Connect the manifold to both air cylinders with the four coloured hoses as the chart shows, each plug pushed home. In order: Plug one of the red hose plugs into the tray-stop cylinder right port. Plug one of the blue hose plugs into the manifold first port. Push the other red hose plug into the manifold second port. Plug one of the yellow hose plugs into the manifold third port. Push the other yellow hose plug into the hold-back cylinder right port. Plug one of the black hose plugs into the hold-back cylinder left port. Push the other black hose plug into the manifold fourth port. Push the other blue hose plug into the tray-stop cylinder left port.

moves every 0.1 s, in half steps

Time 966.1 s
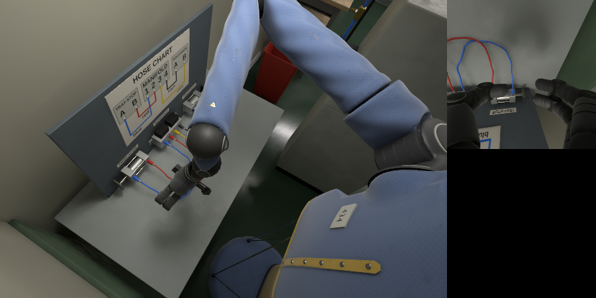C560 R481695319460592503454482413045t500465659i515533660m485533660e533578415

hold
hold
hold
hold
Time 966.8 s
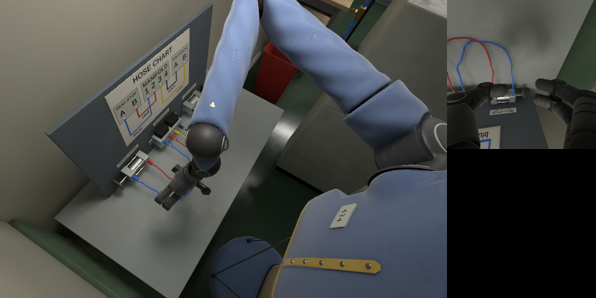C560 R481695319460592503454483413045t500465659i515533660m485533660e533578415

done
